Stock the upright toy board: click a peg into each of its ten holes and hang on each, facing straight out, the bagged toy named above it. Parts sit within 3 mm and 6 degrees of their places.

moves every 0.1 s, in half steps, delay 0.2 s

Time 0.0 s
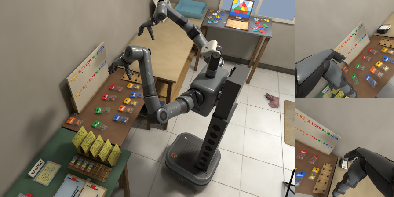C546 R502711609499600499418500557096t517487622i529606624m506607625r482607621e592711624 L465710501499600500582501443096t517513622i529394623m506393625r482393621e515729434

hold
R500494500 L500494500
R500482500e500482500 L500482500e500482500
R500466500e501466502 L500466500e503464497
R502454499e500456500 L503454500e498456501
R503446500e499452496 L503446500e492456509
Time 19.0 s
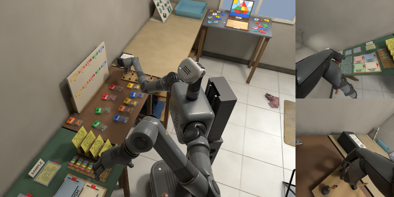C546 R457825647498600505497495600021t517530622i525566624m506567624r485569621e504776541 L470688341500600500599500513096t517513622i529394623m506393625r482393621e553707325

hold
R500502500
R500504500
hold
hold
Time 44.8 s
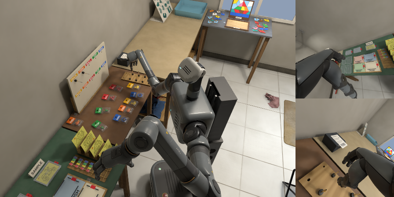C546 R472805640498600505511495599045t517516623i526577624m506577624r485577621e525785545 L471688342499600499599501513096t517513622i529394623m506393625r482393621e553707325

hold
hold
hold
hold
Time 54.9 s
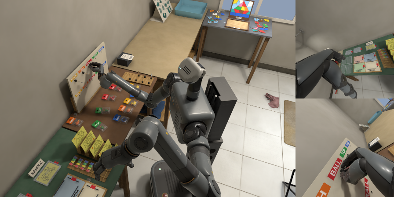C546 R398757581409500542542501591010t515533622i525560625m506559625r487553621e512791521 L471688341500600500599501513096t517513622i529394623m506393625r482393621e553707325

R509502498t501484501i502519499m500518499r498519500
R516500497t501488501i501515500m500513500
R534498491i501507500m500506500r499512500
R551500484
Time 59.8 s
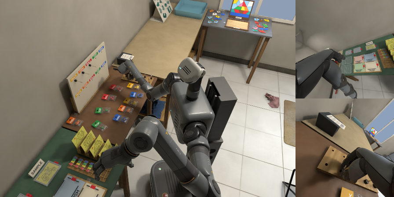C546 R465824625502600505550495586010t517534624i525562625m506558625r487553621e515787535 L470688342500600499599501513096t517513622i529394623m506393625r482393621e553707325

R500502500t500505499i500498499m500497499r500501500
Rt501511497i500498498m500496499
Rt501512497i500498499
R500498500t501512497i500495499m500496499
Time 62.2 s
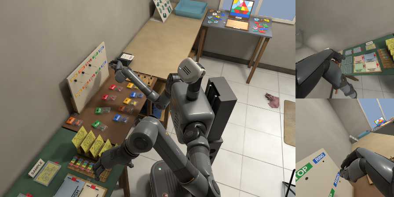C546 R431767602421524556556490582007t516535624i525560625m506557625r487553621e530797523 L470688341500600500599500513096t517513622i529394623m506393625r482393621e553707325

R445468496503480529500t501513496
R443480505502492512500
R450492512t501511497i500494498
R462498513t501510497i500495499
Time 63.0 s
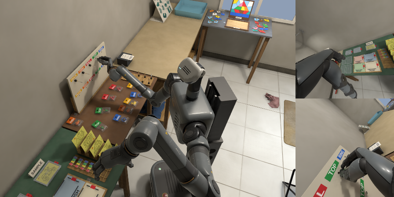C546 R412758601409499542542501591007t516535624i525560625m506557625r487553621e522793527 L470688342500600499599500513096t517513622i529394623m506393625r482393621e553707325

hold
hold
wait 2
R493500503
R487500506
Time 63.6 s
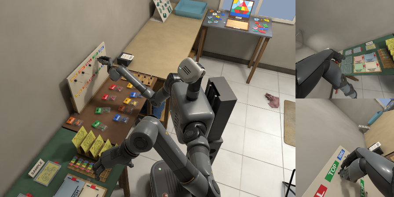C546 R412757601409499542542501591007t516535624i525560625m506557625r487553621e521793527 L470688342500600499599500513096t517513622i529394623m506393625r482393621e553707325

R485500507
R488502504
R494498502
R497494500
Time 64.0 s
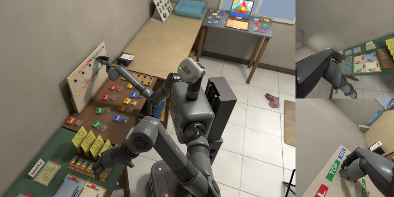C546 R409757602409499542542501591007t516535624i525560625m506557625r487553621e519792528 L470688342500600500599500513096t517513622i529394623m506393625r482393621e553707325

R497496500
R496500498
R496504498t502510497m500494497
R496506498t502512497i500494498m500493497
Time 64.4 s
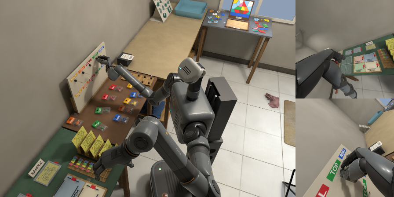C546 R409757602409499542542501591007t516535624i525560625m506557625r487553621e519792528 L471688342500600500599501513096t517513622i529394623m506393625r482393621e553707325

R496506501t502513496i499493498
R498504504
R498502507
R498500507t501513496
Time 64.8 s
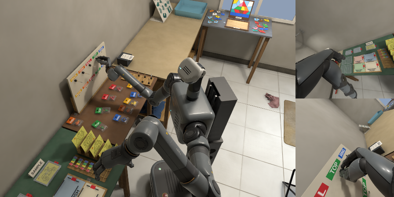C546 R409758602409499542542501591006t517535624i525559625m506557624r487553621e519792528 L471688341499600500599501513096t517513622i529394623m506393625r482393621e553707325

R498498507
R498496504
R496496501
R494496499
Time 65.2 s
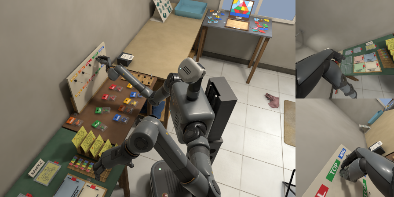C546 R409757603409499542542501591006t517536624i525560625m506557624r487553621e519792528 L471688341499600500599501513096t517513622i529394623m506393625r482393621e553707325

R492500499
R490502500
hold
R491502502
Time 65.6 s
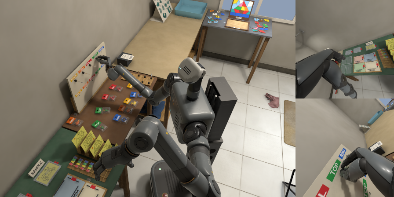C546 R409757603409499542542501591006t517536624i525560625m506557624r487553621e518792528 L471688342499600499599501513096t517513622i529394623m506393625r482393621e553707325

hold
hold
R488502502t502516494i499491496m500492496
R484504503t503526489i499485494m500489494
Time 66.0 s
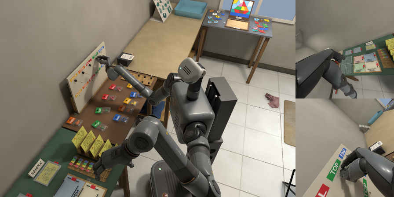C546 R408757603409499542542501591006t517536624i525560625m506557624r487553621e518791528 L471688341499600500599501513096t517513622i529394623m506393625r482393621e553707325

R480504504t504532485i499481492m500487493
R474502506
R469502507
R469502507t505532484m500489495
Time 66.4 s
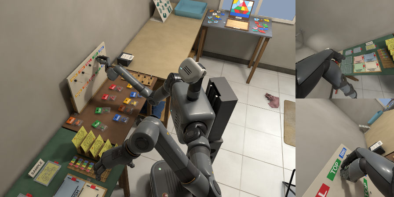C546 R408757603409499542542501591005t516537623i525559625m506557624r487553621e517791528 L471688341499600500599501513096t517513622i529394623m506393625r482393621e553707325

R474502506
R475502507500498500500
hold
hold
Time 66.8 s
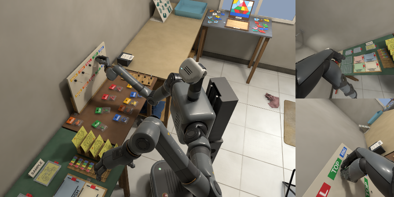C546 R407757603410500543543501590005t515537623i525559624m506558624r487553621e515790528 L472688341499600500599501513096t517513622i529394623m506393625r482393621e553707325

R485502504t503517494i499490497m500494498
R494502502t501500500i500499500m500499500
R497502503t500499500i500501500m500501500r500501500
R497502500t500499500i500501500m500502500r500502500
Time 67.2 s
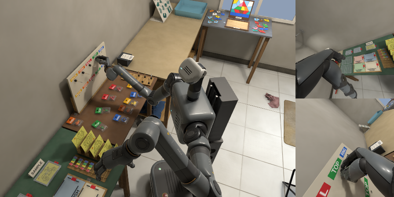C546 R407757603409500542542501591005t515537623i525559625m506559624r487553621e516790528 L471688341499600500599501513096t517513622i529394623m506393625r482393621e553707325

R499502498t500499500i500502500m500502500r500503500
R500502500t500498500i500502500m500503500r500504500
R503502503t500490500i501508499m500509500r499513500 L498500501
R505502503t501485500i501515499m500516500r498518500
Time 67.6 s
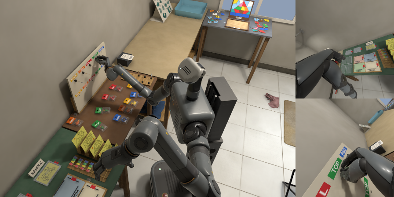C546 R407757603409499542542501591010t515535623i525562625m506561624r487555621e517791528 L471688341500600500599501513096t517513622i529394623m506393625r482393621e553707325

R510500500t501484500i502517499m500516500r499514500
R516498495t501489500i501509500m500509500r499512500
R531500488r499507500
R549502481
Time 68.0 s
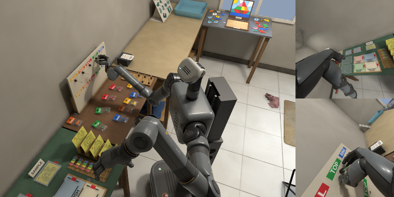C546 R408758603409499541541501591040t516520623i526578624m506577624r485571621e518791528 L470688342500600499599500513096t517513622i529394623m506393625r482393621e553707325

R570506482499504493500t501499500i500499500
R582512490499510486500
R580526507497518471500 L502500499
R571536527497526458500
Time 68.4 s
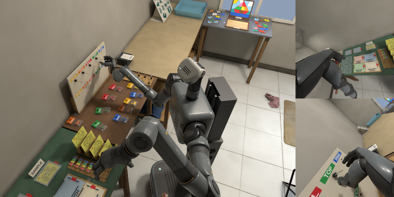C546 R421759599410503544544500590045t517517623i526578624m506578624r485577621e527795526 L470688342500600499599500513096t517513622i529394623m506393625r482393621e553707325

R569544537497530451500
R567546541494528448500
R568544543488524450500
R569544544481522451500
